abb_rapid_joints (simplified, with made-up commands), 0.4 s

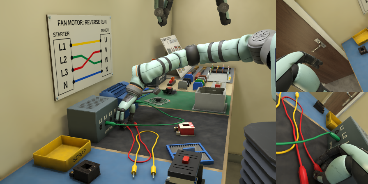R joints 67 61 -64 90 94 -52 13, 584 -194 12, 0 0 -100, 73 68 0, 8, tips 13 31 103, 20 53 104, 5 51 104. L joints 134 95 -88 106 131 -101 71, 468 310 392, 0 0 -100, -100 0 0, 80, tips 13 6 105, 18 -86 105, 3 -86 105. Torso joints 220. Base. Camera 558 702 391, -2 -96 -27, -100 2 -1
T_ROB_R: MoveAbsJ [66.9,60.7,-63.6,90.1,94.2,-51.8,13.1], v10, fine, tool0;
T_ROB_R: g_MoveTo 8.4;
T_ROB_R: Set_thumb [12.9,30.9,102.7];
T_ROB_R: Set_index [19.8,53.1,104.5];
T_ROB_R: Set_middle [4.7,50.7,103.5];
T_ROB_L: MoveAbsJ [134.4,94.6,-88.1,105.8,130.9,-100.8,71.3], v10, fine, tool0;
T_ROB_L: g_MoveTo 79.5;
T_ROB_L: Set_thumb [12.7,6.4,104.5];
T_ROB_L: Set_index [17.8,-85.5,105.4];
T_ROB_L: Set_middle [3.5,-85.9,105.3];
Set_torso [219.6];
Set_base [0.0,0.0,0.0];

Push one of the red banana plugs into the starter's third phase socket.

T_ROB_R: MoveAbsJ [67.0,60.8,-64.0,92.2,91.9,-51.8,16.3], v30, fine, tool0;
T_ROB_R: g_MoveTo 6.1;
T_ROB_R: Set_thumb [12.9,31.4,102.8];
T_ROB_R: Set_index [19.6,53.1,104.6];
T_ROB_L: Set_thumb [12.8,6.8,104.7];
T_ROB_L: Set_index [17.8,-85.8,105.6];
T_ROB_L: Set_middle [3.4,-85.9,105.2];
